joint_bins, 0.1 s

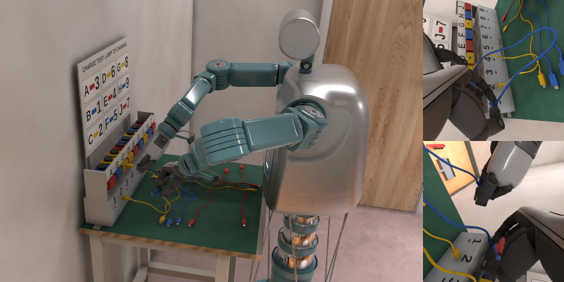R joints 95 0 -103 79 54 -36 1, 546 153 169, 58 -1 -81, 2 100 1, 4, tips 18 33 106, 18 59 108, 6 45 62. L joints 118 55 -141 134 12 -49 52, 464 233 138, 47 34 -81, -59 81 0, 3, tips 16 -35 106, 19 -60 108, 7 -45 62. Torso joints 316. Base. Camera 155 1277 847, 13 -89 -43, -98 -17 5

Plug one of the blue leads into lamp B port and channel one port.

127 125 127 121 133 132 122 0 128 128 128 128 128 128 128 128 128 134 126 122 115 130 154 119 0 128 128 128 128 128 128 128 128 128 128 128 128 128
